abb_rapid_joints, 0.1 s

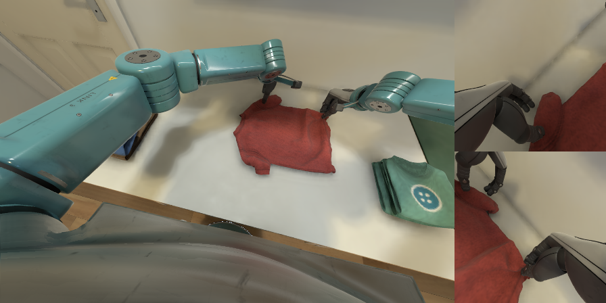R joints 109 48 -118 94 56 -39 60, 630 -258 22, 3 0 -100, 99 14 3, 0, tips 15 41 125, 21 51 125, 4 48 126. L joints 92 -1 -90 57 48 -65 64, 670 -35 32, 0 0 -100, -100 7 0, 41, tips 15 -19 124, 21 -75 125, 4 -76 125. Torso joints 199. Base. Head 12 62. Camera 179 13 452, 46 10 -88, 21 -98 0
T_ROB_R: MoveAbsJ [109.3,48.0,-118.3,94.4,56.2,-39.3,59.9], vmax, fine, tool0;
T_ROB_R: g_MoveTo 0.0;
T_ROB_R: Set_thumb [15.4,40.7,124.9];
T_ROB_R: Set_index [21.5,50.8,125.4];
T_ROB_R: Set_middle [3.6,47.8,126.1];
T_ROB_L: MoveAbsJ [92.3,-0.9,-90.0,57.0,47.7,-64.7,63.5], vmax, fine, tool0;
T_ROB_L: g_MoveTo 41.3;
T_ROB_L: Set_thumb [15.1,-19.0,124.1];
T_ROB_L: Set_index [21.3,-75.0,125.5];
T_ROB_L: Set_middle [4.3,-75.6,124.9];
Set_torso [198.9];
Set_base [0.0,0.0,0.0];
Set_head [12.0,62.0];

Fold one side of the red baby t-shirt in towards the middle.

T_ROB_R: MoveAbsJ [109.3,48.0,-118.3,94.4,56.2,-39.3,60.0], vmax, fine, tool0;
T_ROB_R: Set_thumb [19.5,75.8,106.5];
T_ROB_R: Set_index [18.7,28.7,113.8];
T_ROB_R: Set_middle [5.6,35.6,119.1];
T_ROB_L: MoveAbsJ [91.3,-1.1,-90.3,56.5,46.8,-63.9,63.9], vmax, fine, tool0;
T_ROB_L: g_MoveTo 41.1;
T_ROB_L: Set_thumb [15.3,-19.0,124.1];
T_ROB_L: Set_index [21.3,-74.7,125.4];
Set_base [0.0,-0.1,0.0];
